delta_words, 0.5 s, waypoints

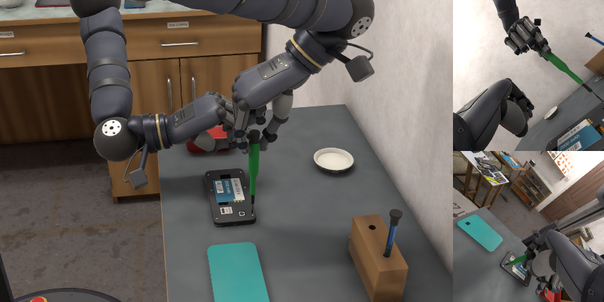R 41 467 717, -8 99 8, -97 -6 -25, 0, tips 15 38 124, 17 62 125, 7 45 63, -10 43 56, -22 42 51. L 38 528 832, 85 49 20, -51 86 5, 0, tips 21 -44 81, 17 -48 124, 6 -44 74, -10 -40 66, -23 -38 60. Base. Camera 1489, 0 56 83, 100 1 0

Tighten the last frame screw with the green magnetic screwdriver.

R down 2 away 1 tipaway 0 close 1t503522491i502478491m500500500r500499500l500500500 L right 0t500500500i500500501m500500501r500500500l500500500 B500500500
